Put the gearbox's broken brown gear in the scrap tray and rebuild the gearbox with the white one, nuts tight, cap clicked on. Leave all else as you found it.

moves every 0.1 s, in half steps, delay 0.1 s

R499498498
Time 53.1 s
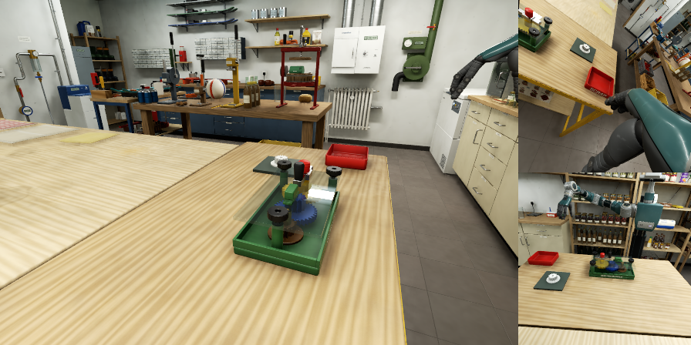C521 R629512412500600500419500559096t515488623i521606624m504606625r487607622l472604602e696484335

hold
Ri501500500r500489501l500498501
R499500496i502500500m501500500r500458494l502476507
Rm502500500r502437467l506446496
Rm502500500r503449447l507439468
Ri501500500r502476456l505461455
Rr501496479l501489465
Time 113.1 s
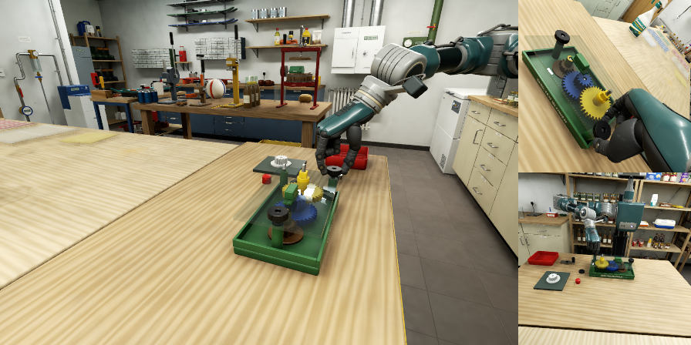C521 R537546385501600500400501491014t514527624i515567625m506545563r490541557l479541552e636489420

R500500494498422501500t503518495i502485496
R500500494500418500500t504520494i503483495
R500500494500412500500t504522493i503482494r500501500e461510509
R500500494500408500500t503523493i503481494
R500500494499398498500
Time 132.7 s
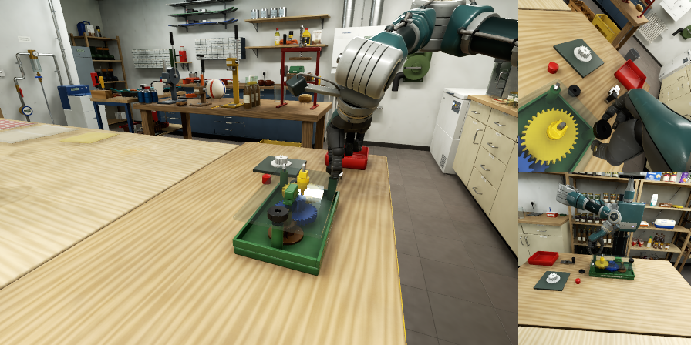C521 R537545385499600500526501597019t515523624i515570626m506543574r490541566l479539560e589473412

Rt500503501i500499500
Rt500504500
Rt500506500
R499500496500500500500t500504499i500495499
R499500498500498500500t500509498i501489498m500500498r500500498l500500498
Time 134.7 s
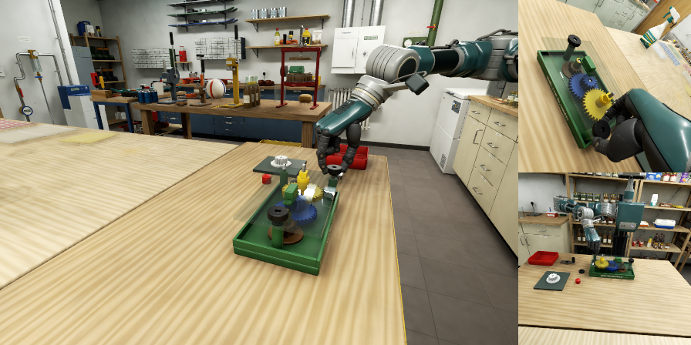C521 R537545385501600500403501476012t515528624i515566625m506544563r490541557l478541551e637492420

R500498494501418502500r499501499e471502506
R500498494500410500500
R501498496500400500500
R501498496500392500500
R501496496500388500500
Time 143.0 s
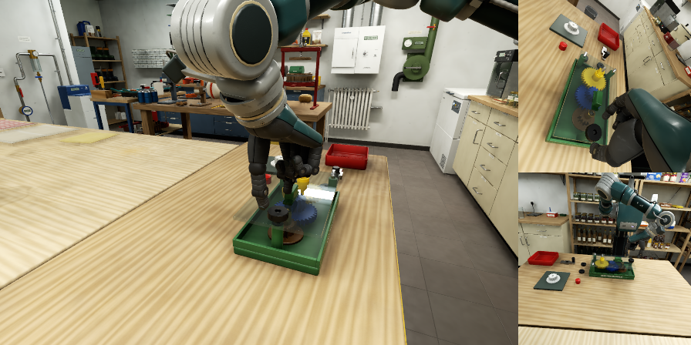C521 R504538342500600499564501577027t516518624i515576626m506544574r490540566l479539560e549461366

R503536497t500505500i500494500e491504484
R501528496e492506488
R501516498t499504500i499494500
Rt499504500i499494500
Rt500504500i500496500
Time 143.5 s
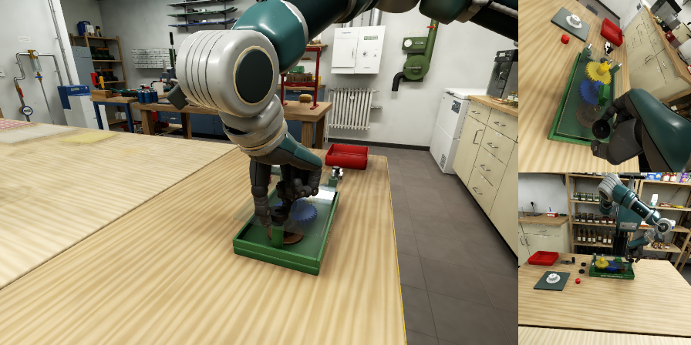C521 R504545342500600499564500577019t515523624i515570626m506544574r490540566l479539560e548462364

Rt500504500i500499499
R501500496t500504500
Rt500505500
Rt500501500i500498500
Rt501507498i502489498m500500499r500500499l500500499
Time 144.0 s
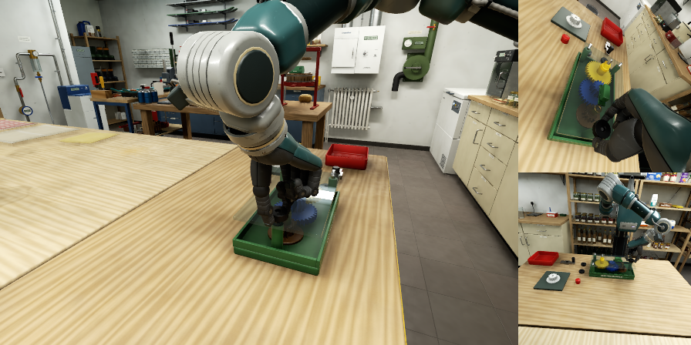C521 R504546342500600499564501577014t515528625i515569625m506544574r490540566l479539560e548462364

R501498498502474499500t501515495i503481495m500500497r500500497l500500497
R501500498501428502500t502520493i504477492l501500497
R501498498501394502500i503478493m500500497r500500497
R501498498500382500500t501519494m500500497r500500497l501501497e527502561
R499498498500382500500m500500497e535514582
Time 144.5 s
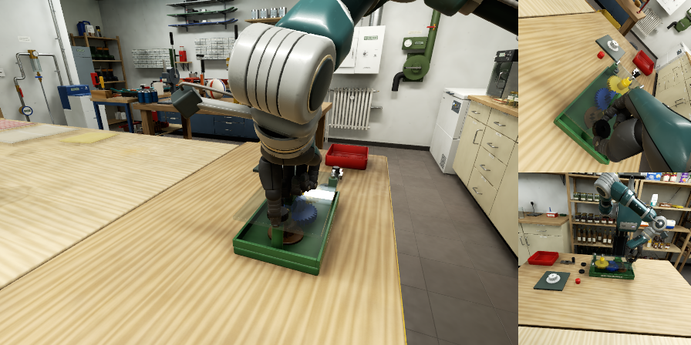C521 R505545342500600500512500599011t516529624i515567625m506544570r490540562l479539557e551459367

R499498498499384502500m500500497r500500497
R499498498501384502500t502520494m500500497r500501497l500500498
R499498498501382502500e567500579
R499498496500382500500m500500497r500501498l500500498
R499498496500382500500e576520581
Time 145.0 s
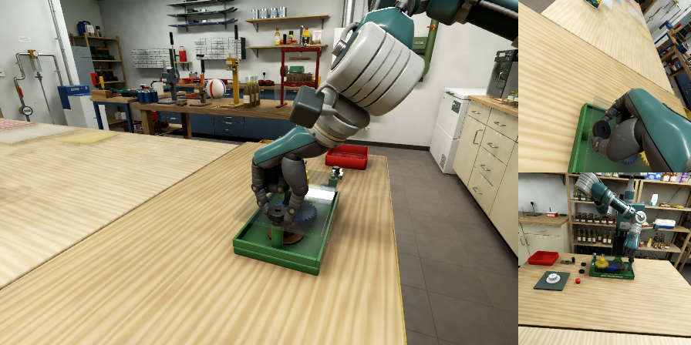C521 R505545342500600500416501555012t515528624i515566625m507544566r490541558l479540553e564460389

R499498496501394502500
R501496496499412502500t502521493m500501498r500501499l500501499e554514545
R501498496498426501500
R501498496500432500500
R499496496501434502500r499501499l500501499
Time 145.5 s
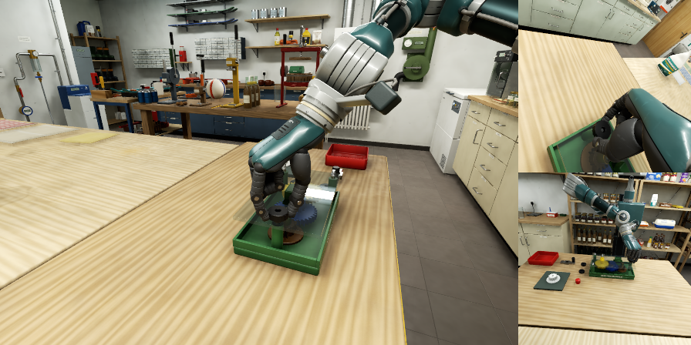C521 R505546342501600500404501472012t515528624i515566625m507545563r490542557l478541551e580464403

R498496494499438502500e510554530
R499496496499440502500e507590540
R499496496500436500500e497610534
R499496496500424500500e482614517
R501496496500416500500e471600502
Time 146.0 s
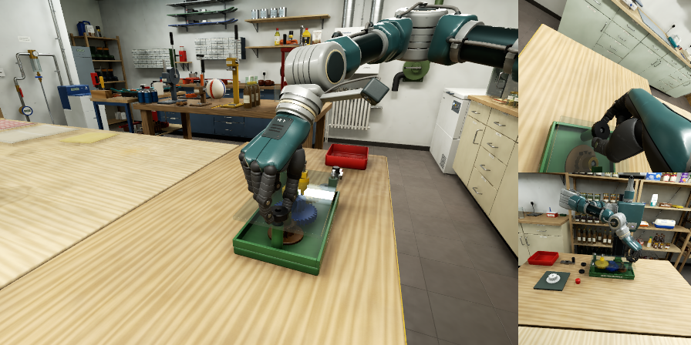C521 R504546342501600500436501423013t516527624i515565625m507545563r489543556l478542551e581480411

R501496496500406500500
R501496496500392500500e434544462
R501496496500382500500
R501498496500380500500t499523493e413514432
R501496496500380500500
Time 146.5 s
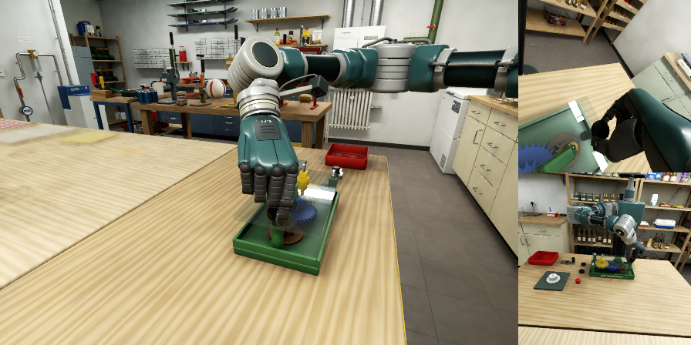C521 R504546342500600500527500404013t518527624i515565625m507545563r489543556l478542551e567497404

R501496498502380499500
R501498496502380499500t498521493
R501496496504380499500
R501496496504402499500t499510497i502489497
R501496498504444499500t501500500i500499500e481420460
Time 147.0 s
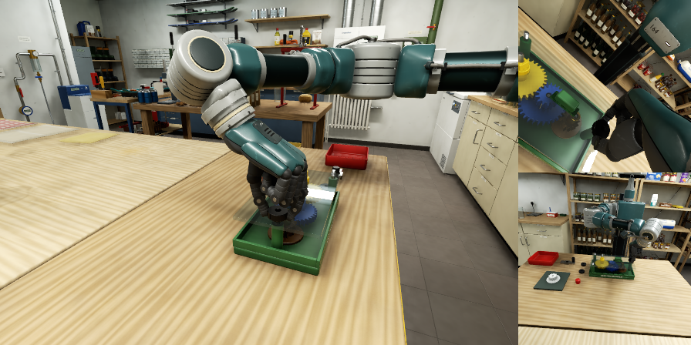C521 R504545342499600499598500479012t517529624i515567625m507545563r489543556l478542551e549498385

R501496498504478499500t500499500i500501500
Rt499498500i500501500
R499498498502498499500t499498500i500501500
Rt499497500i500501500
Rt499494500i500505499m500499504r500500503l500499503
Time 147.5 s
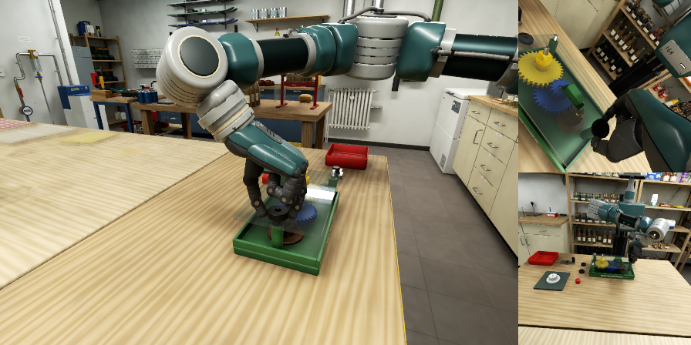C521 R504545342500600500600500496016t518526624i514570626m507545563r489543556l478542551e547488380

Rt498494500m500499506r500499504
Rt498496500m500500506r500498507l501498506
Ri501500500m500500506l501500504
R503500497500524500500m500500506r500501503
R503500497500568500500r500500502l500500502
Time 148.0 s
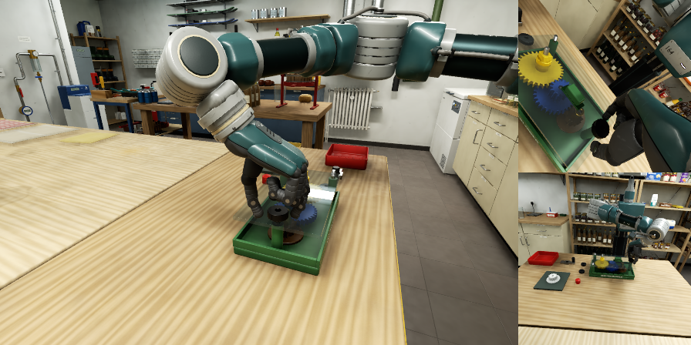C521 R504545342500600500600500494024t516520624i515574625m507544571r490541563l478540557e547488379

R502500499500600500500r500500502e536510555
R502500501500610500500r500499502e546498564
R502498499500610500500l501500501
R503498497500610500500e567496571
R501498496498610501500r500500501l501500501
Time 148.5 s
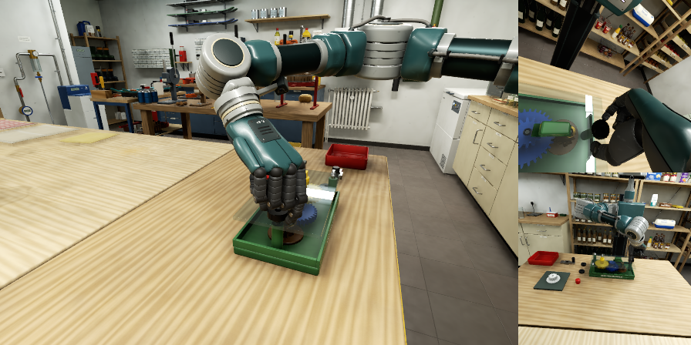C521 R504545342500600501555501416023t515520624i515574625m507544574r490540565l479540559e557489394

R501498496498610501500l500499501e579478561
R501500498498610501500
R501498498501606502500
R503498495501596502500e552440517
R502498493499578502500e534424497
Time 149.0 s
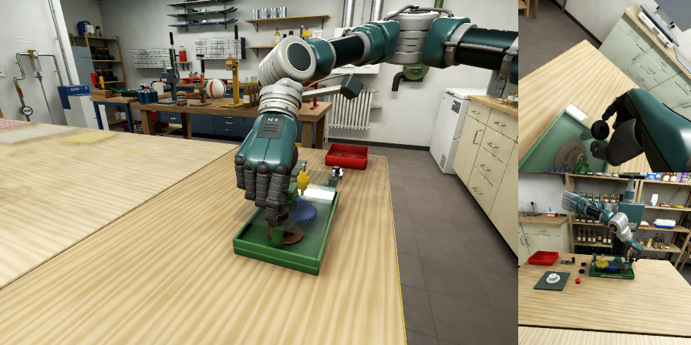C521 R504545342501600501459501409023t515520624i515574625m507544574r490540566l478539560e576482408

R501500496498566501500e518412476
R501500498500564500500
R501498498502556499500
R503498495500546500500
R503500497500542500500e489430437
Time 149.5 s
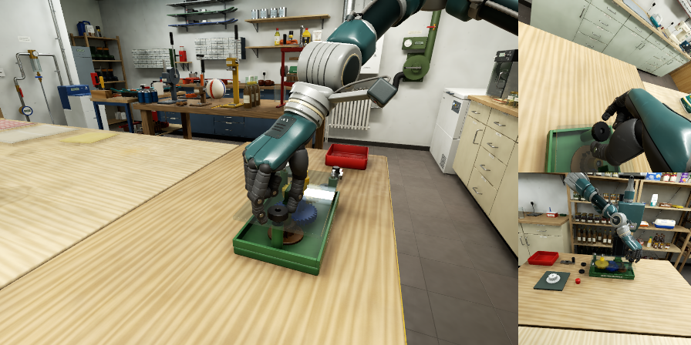C521 R504545342500600500415500447023t515520624i516574625m507544574r490540566l478539560e581456399

R504500499500542500500e493468467
R501500498500542500500e495508504
R499500498500552500500e491540527
R499500498500576500500e475550523
R499498496500596500500e455544502
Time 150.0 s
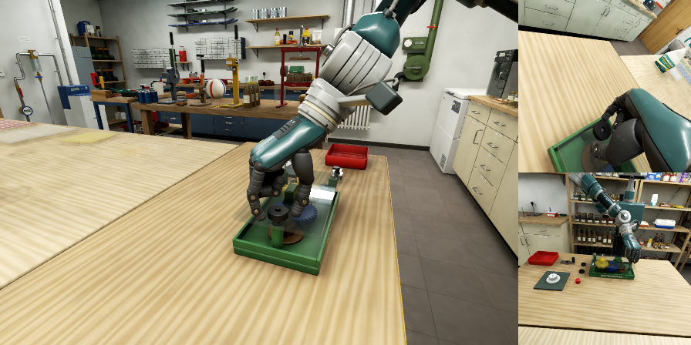C521 R505545342501600500401501489023t515520624i516574625m507544574r490540566l478539560e579451394

R498498494500604500500
R500500494502608499500
R501500496502610499500
R501500498502612499500
R501500498500612500500e435552458
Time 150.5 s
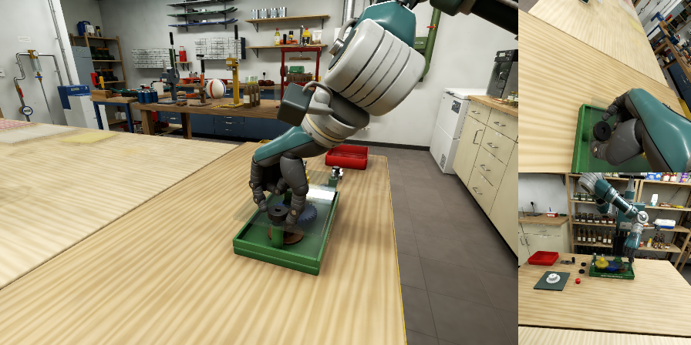C521 R504545342499600499437500577023t515520624i516574625m507544574r490540566l478539560e563456384

R503502495499610498500
R504504499499610496500e452538455
R503500495499604498500t500504500i500498500
R502500493501584498500t500505500i500497500
R503500497499566498500i500497500e482518480
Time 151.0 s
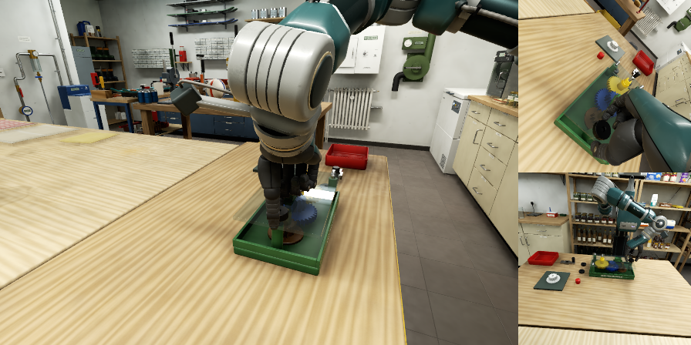C521 R504545342499600500531500595021t515522624i516573625m507544574r490540566l478539560e550466373

R503500497500560500500t499504500i499497500e492482463
R501498498500546500500t499504500i499497500e498456447
R499498496500522500500t500501500i500497500
Ri500499500
R502500499t501505499i501495499m500500499r500500499l501500499
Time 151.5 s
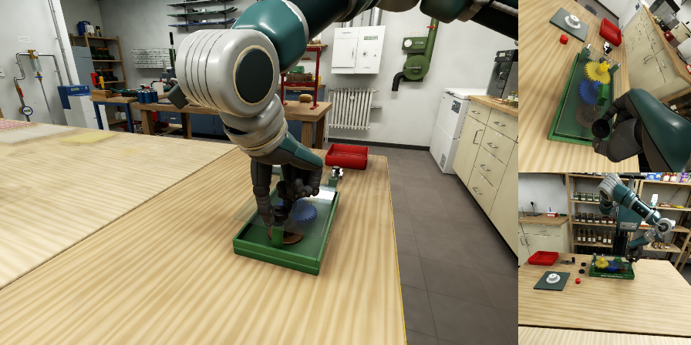C521 R504545342500600500565500576016t515527624i515570625m507544574r490540566l478539560e548462364

Rt501507499i501493499m500500497r500500497l501500497
R501500498501472502500e505488496
R501500498501426502500t501507498i501493499m500500497r500500497l501500497
R502498499500394500500m500500497r500500497l501500497e524482533
R500500500500384500500t500507498i501492498m500500497e526506565
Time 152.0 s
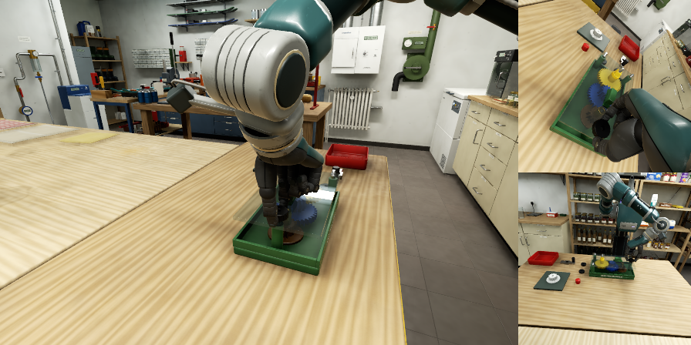C521 R505545342500600500534500594014t516528624i515570625m507544570r490540563l479539556e550459364

R500500500500382500500t500508498i501490498m500500497r500500497l500500498e532524587
R499498498501382502500t500510498i501489498m500500497r500501497l500501498e544524592
R499498498501382502500t501512497i502488497m500500497
R499498496501382502500t501514497i502488497m500500497r500501497l500501498
R499498496500382500500t501514496m500500497e575512583
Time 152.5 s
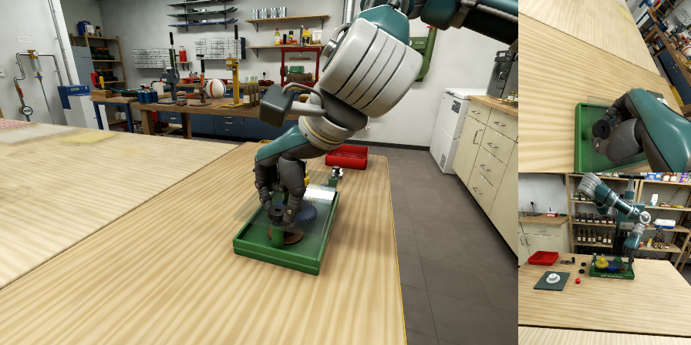C521 R505545342500600500430500572014t515527624i515568625m507544565r490541559l479540553e560462386

R499498496500382500500i502488497m500501498r500501498l500501499e579516578
R499498496499394502500t502515496l500501499
R499498496499412502500e554518545
R498498494500424500500i502487497r500501499l500501499
R500498494500428500500t502516496i503486497
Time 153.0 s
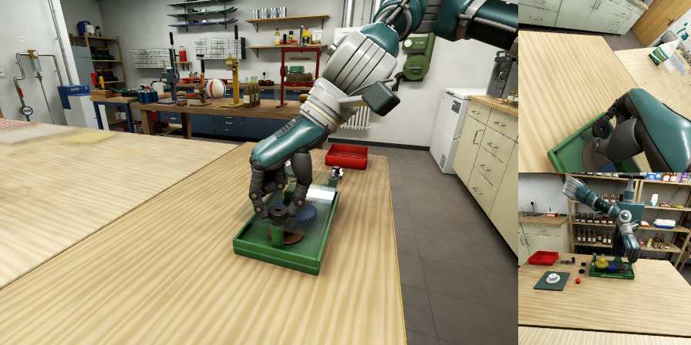C521 R505545343500600500401501484014t515527624i515568625m507545563r490542557l478541551e578466404

R498498494498432501500
R498498494498436501500i502487496e510558528
R500498494498436501500e503592532
R500498494498430501500e492608525
R500498494500420500500e475618509
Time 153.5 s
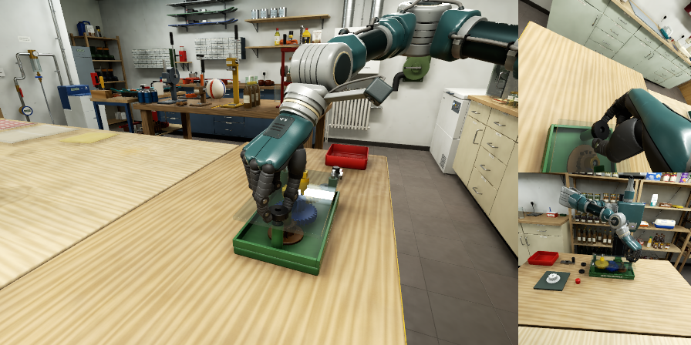C521 R504545343500600500429500429015t515526625i515567625m507545563r490542556l478542551e582477410

R500498494499414498500e463616494
R503498495499402498500t500518495i502489497r499501500
R503498495499388498500
R502498493499382498500
R502498493499380498500t499515496i503486497e414500428
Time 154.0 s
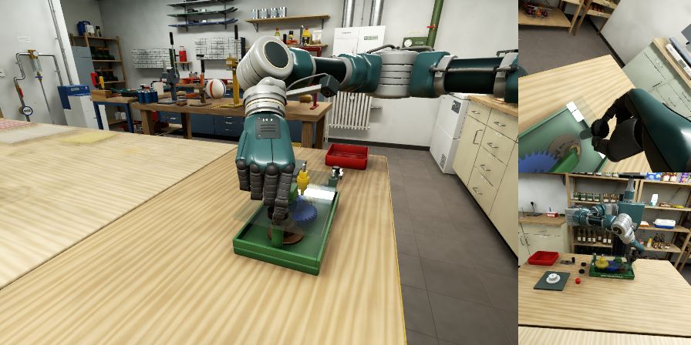C521 R504545343499600501512501401013t517528624i515568625m507545563r490543556l478542551e570500406

R504498493499378498500
R505498495501380498500e424480419
R503498495501380498500
R503498497504382499500t499512497i501487497
R503498497504416499500t500505499i500494499e470418444
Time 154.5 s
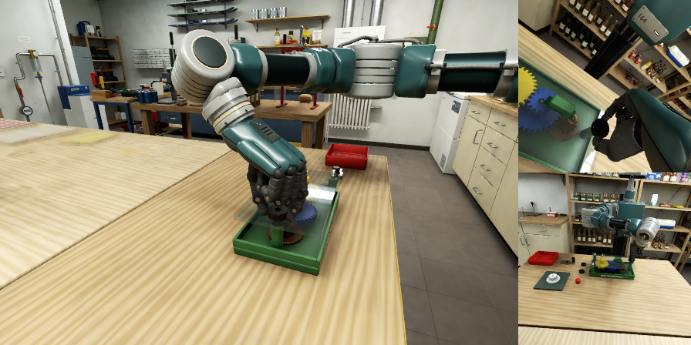C521 R504545342499600499594500467013t516529624i516569626m507545563r489543556l478542551e551498387

R503498497503458497500t500499500i500499500
R502498499502484499500t501498500i501501500
Rt501498500i501501500
Rt501498500i501502500
Rt500496500i500504500
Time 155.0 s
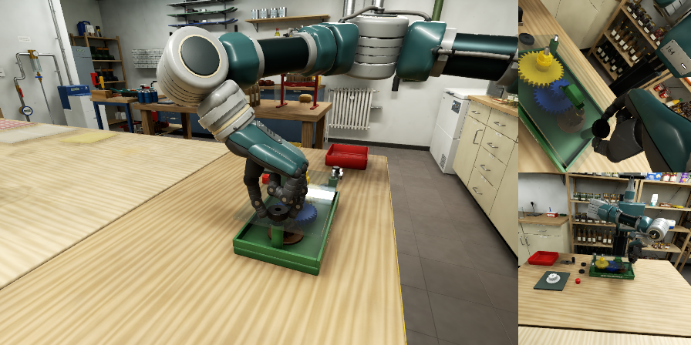C521 R504545342500600500600500496017t516527624i516571626m507545563r489543556l478542551e547488380

hold
Rt499495500i499501500m500499505r500500503l500499501
Rm500499506r500498506l501498505
R503498497m499500506r500499504l500498504
Rm499500506r500498506l501499506
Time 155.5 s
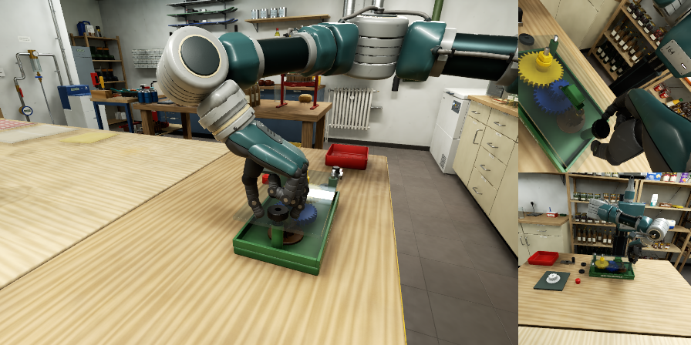C521 R504545342500600500600500496023t515521624i515574626m507544568r490542560l478540554e547488380

Rm500500505
Rm500499504l501500504
Rm500500502r500500502
R501500496500518500500
R501500496500560500500e515506525
